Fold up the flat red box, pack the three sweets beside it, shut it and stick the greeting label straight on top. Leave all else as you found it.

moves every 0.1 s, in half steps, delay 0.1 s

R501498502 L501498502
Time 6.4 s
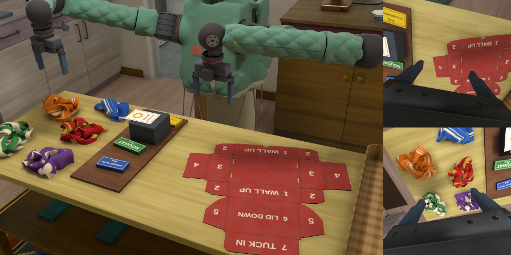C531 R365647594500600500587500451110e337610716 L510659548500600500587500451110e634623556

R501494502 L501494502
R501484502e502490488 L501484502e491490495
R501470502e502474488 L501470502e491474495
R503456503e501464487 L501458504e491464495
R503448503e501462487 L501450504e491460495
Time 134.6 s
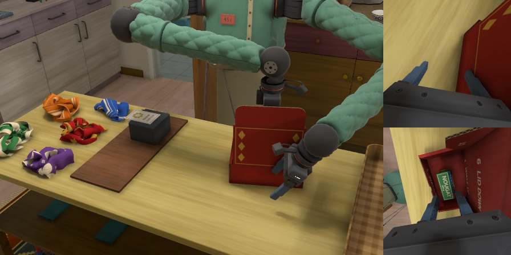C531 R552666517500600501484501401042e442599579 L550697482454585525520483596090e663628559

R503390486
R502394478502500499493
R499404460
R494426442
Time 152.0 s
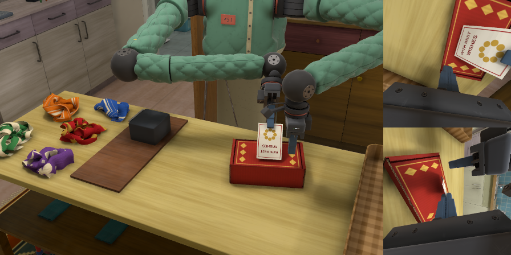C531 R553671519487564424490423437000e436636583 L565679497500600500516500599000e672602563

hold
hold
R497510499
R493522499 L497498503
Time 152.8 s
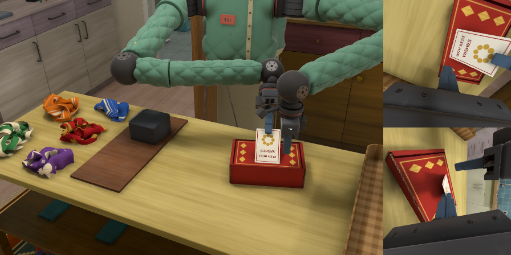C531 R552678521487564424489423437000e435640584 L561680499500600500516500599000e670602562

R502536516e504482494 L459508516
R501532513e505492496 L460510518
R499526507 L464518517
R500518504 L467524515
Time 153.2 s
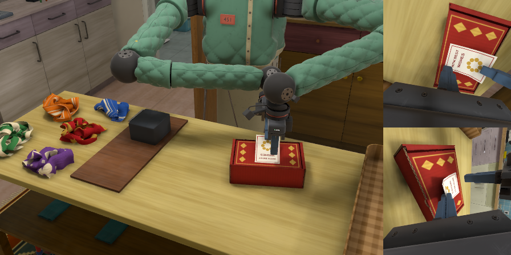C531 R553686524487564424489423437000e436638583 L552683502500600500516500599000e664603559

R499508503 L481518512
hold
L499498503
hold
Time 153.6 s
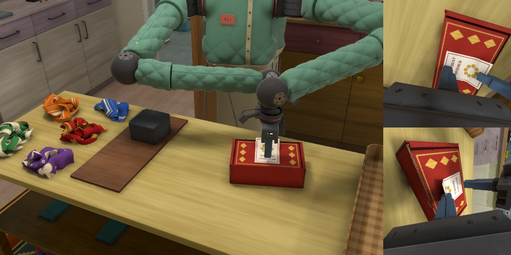C531 R552688524487564424489423437000e436639584 L549687504500600500516500599000e661605557

hold
hold
L496496501
R497496503
L496496501
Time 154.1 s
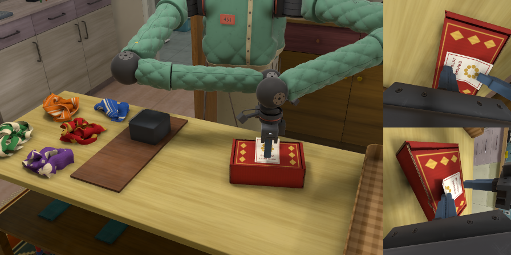C531 R553688524487564424489423437000e436639584 L549687504500600500516500599000e661605557

hold
hold
R498496501500500500500
L500504504
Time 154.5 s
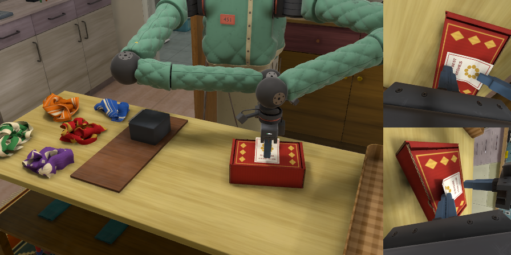C531 R552688524488564424489423437000e435639584 L549687504500600500516500599000e661605557

L500516504
R499498503 L500526504
L500528504
R499498503500500500509 L500520504
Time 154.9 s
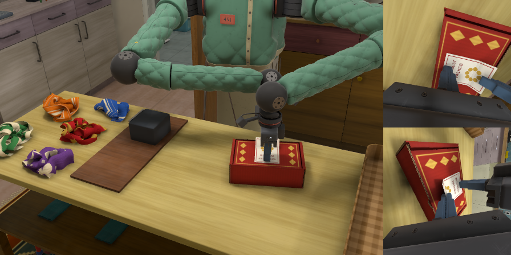C531 R552688524488564424489423437000e435639584 L549691504500600500516500599000e661607557

R499496503 L500512504
R499494503
hold
L500506504
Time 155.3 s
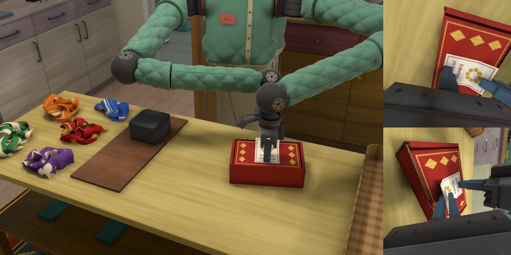C531 R552688524488564424489423437009e435639584 L549691504500600499516501599000e661607557

L501492508
R499490509 L503486523
R502478521 L506488543
R500464539500500500510 L505500545e510502504
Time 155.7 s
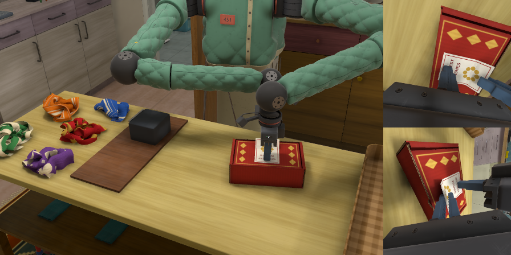C531 R552687525488564424489423437009e435639584 L549691507500600500516500599000e662607557

R497452553e495452493 L502514527
R490440560500500500525e491430493 L497518510
R480430564502500499500e480432499 L497512503
R461432565510500498512e461436511 L498506505
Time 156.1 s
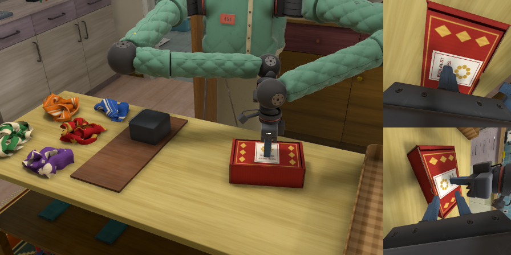C531 R552676536488564424489423437038e434630583 L550692511500600499516501599000e664607558

R439446559520500496500e438458527 L499492507
R423456556526500496512e421476540 L500488522
R411462557533500496500 L504488542
R414464554535500495508 L506498543
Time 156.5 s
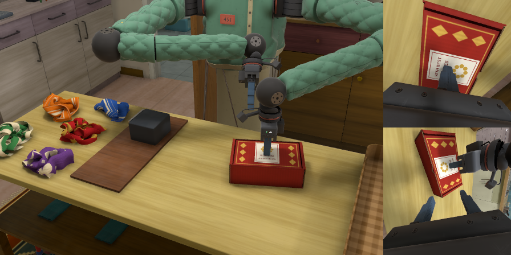C531 R539666549490575435488434426062e422619588 L550691514500600500516500599000e665606559

R423470546531502496500 L503514525
R442480534523502497500 L501520508
R472490516 L499512503
R493498503504500499500 L501506504
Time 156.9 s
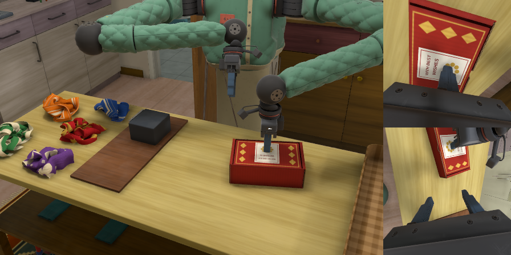C531 R525660557492586450486449415070e406616598 L551692518500600499516501599000e667607560

L500492506
L504488520
L506488541e506496504
L505498545
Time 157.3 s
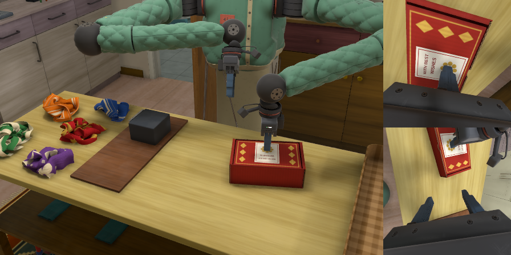C531 R525661557492587451485450415070e405617599 L552691521500600500516500599000e668607560

L502514527
L499520509
L498512501502500499500
L499506503
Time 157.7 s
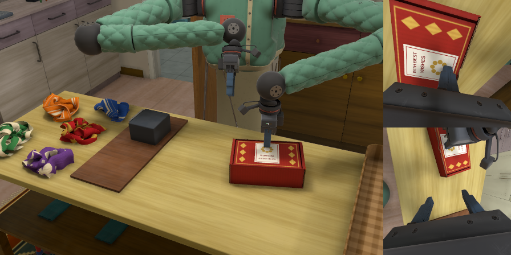C531 R525660557492587451485450415070e405617599 L552692526500600499516501599000e670607561

L500492506
L500486506
hold
L500492504
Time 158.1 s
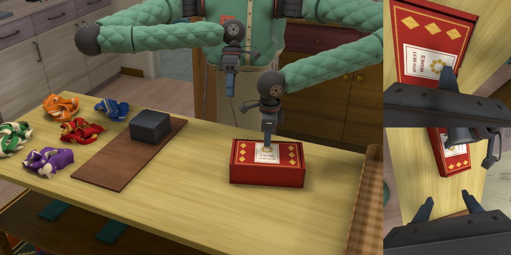C531 R525661557492587451485450415070e405617599 L553691526500600500516500599000e670606562

hold
hold
L510470504500504500507
L527442509500510500521
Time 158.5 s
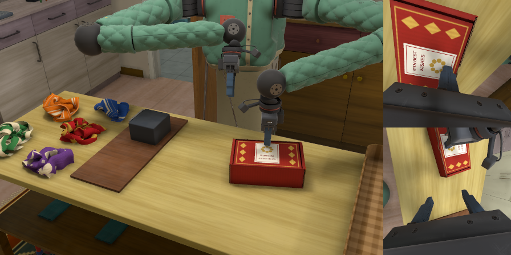C531 R525661557492587451485450415070e405617599 L553690526500600500516500599000e670606562

L554430517500520500500
L574434522500528500539
L589438525500534500500e573482553
L589440525500536500540e572482557
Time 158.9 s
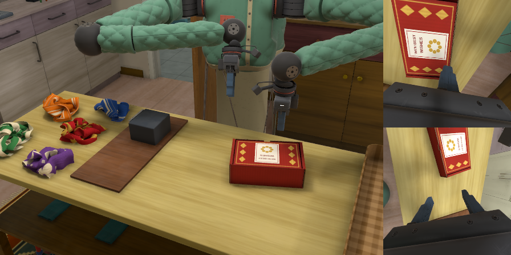C531 R525661557492587451485450415070e405617599 L566677529500600500532500595001e682602569

L589442525499536498540
L587442523499536498537
L582446521500532500500
L568456520502526499500
